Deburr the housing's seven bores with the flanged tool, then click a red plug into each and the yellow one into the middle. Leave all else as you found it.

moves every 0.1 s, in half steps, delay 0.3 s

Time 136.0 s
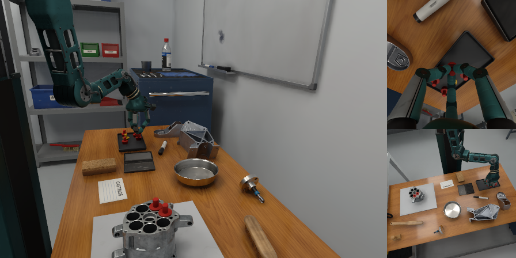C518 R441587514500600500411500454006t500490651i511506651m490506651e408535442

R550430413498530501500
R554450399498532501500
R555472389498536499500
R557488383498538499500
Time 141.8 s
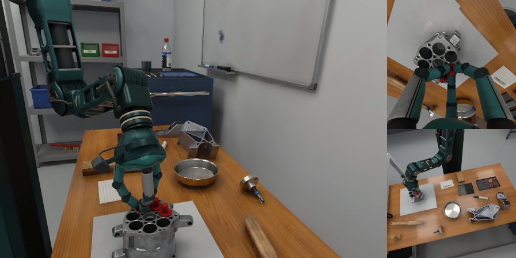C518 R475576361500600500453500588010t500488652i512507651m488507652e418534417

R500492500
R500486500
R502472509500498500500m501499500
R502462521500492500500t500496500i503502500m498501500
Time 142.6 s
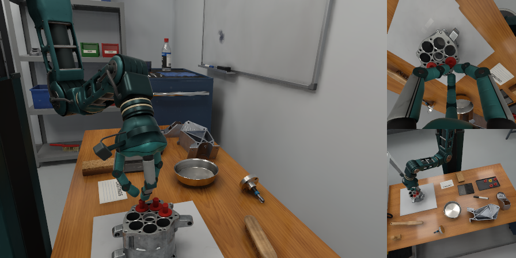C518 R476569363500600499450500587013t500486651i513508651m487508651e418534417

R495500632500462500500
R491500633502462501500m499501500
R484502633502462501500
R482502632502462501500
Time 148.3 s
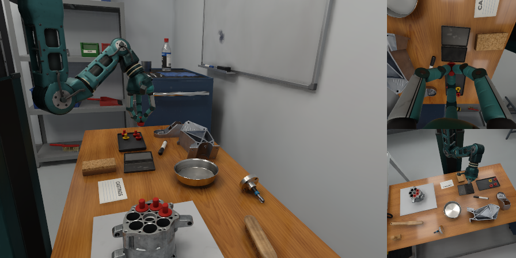C518 R455562465499600501403499525006t500489651i509505651m490506651e402536425

R539502374498552499500
R535500373498552499500
R531500372496552499500
R527502370496554499500
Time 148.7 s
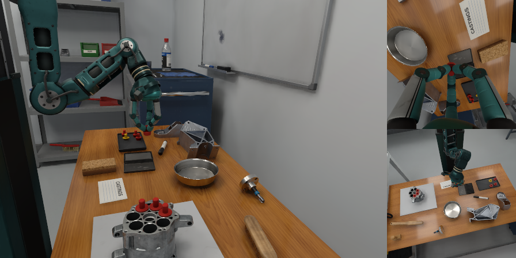C518 R465562440499600501419499559006t500489651i509505651m490506651e399536426

R523502369496554499500
R518500368496554501500
R511500368496552501500
R507500367498554499500
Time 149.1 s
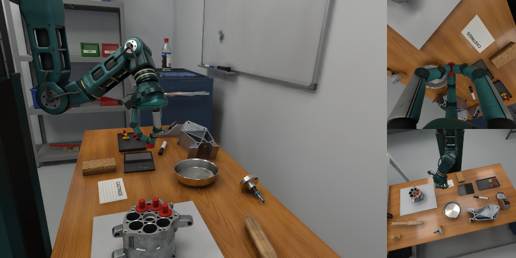C518 R471562414500600501447499585006t500489651i509505651m490506651e405536428

R503502368498556499500
R499504368498556501500
R495508374496552501500
R493514394496544501500
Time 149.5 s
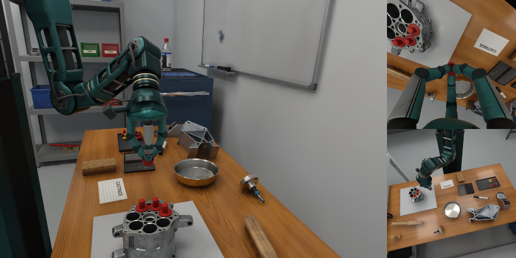C518 R474562387500600501482499598006t500489651i509505651m490506651e416535424

R493520417496536501500
R496520449498524499500
R497516474498512499500
R498510491
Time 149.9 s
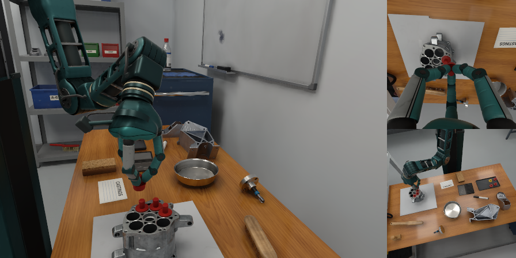C518 R473564362500600501518499598006t500489651i509505651m490506651e427532413

hold
hold
hold
R500502500
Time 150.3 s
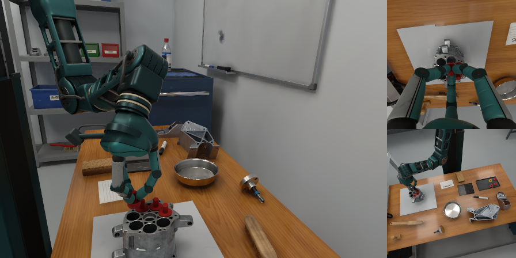C518 R473567355500600500529500596006t500489651i509505651m490506651e429531410

R498506499
R496510501
R496512501
R498512501
R500512500
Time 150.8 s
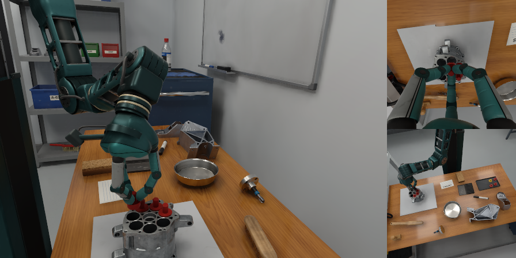C518 R472567355500600500529500596006t500489651i509505651m490506651e428531410

R500512500i471484476m530481474
R500512500
R500510500m530481474
R500510500m530481474
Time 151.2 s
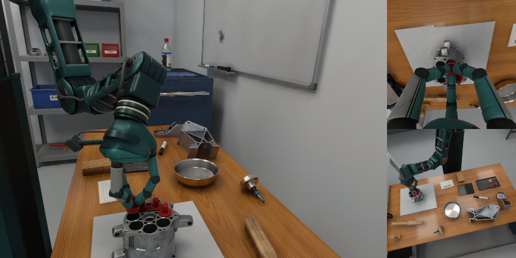C518 R472570355500600500529500596006t500489651i509505651m490506651e427531411

R500512500m530481474
R500512500m530481474
R500512500m530481474
R500512500m530481474
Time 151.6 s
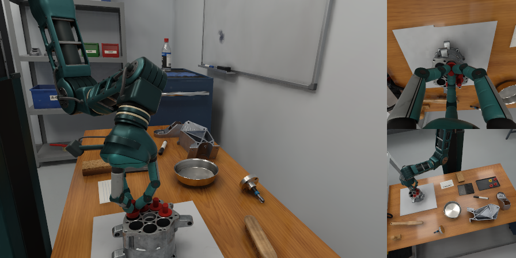C518 R472572355500600500529500596006t500489651i509505651m490506651e427531411

R500510500m530481474
R500510500m530481474
R500510500m530481474
R500510500m530481474
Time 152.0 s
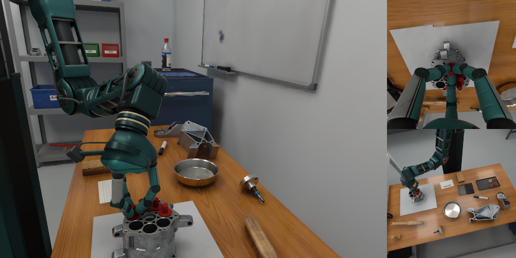C518 R472575355500600500529500596006t500489651i509505651m490506651e426532411

Rm530481474
R500500500m529481475
Rm529481475
Rt499524484i472484477m530481474
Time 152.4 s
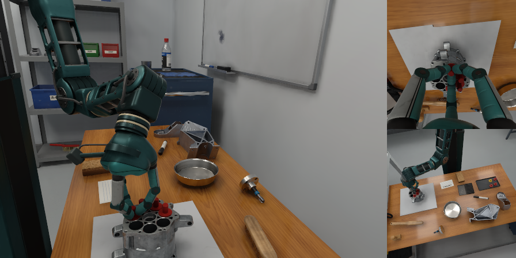C518 R472576355500600500529500596006t500489651i509505651m490506651e426532411

Rt499524484m530481475
Rt499524484m530481474
Rt499524484m530481474
Rt500514492i483490489m518488488
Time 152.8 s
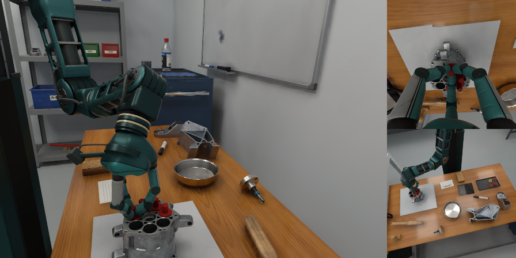C518 R472576355500600500529500596006t500489651i509505651m490506651e426532411

R500500500500502500500t500501499i498499499m502499499
Rt500499500i501500500m499500500
R500500500t500499500i501501500m499501500
R500498500t500499500
R500492500
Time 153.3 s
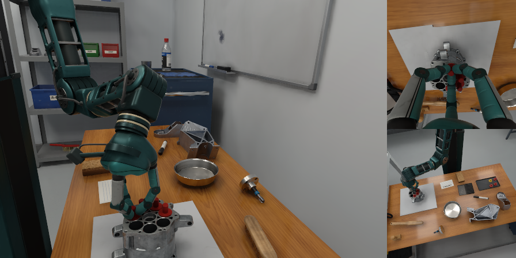C518 R472576355500600500529500596007t500488651i509505651m489506652e426532411

R501482504500498500500
R503466511500494500500t500501499i500500499
R506460531500486500500t500496499i504503499m497502499
R510464559500474500500t500495500i506503500m496502500
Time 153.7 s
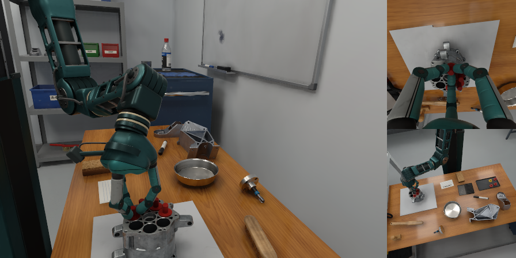C518 R472575355500600500530500595011t500486652i511506652m487507652e426532411

R514476589500462500500t500495501i506503501m495503500
R515488615500454500500t500497501m497502501
R513498627502448501500i502501501
R511502632502446501500
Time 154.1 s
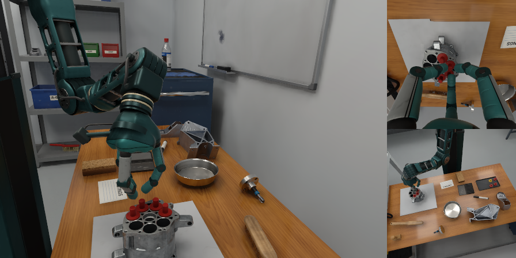C518 R473567363500600500516500599018t500482651i515508651m485509651e425532414

R509502634502446501500
R503500632502446501500
R499500633502448499500
R496502634502448499500
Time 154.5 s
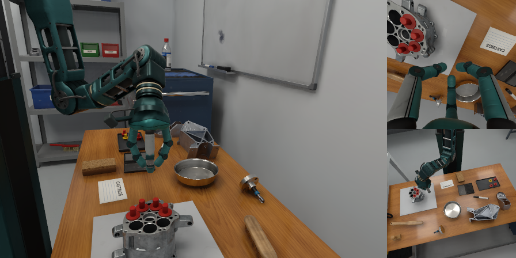C518 R476566390500600499479501598023t500480652i517510652m483510652e416535424

R493502633502448501500
R489500632504450501500
R484500633504450501500
R480502634504448501500
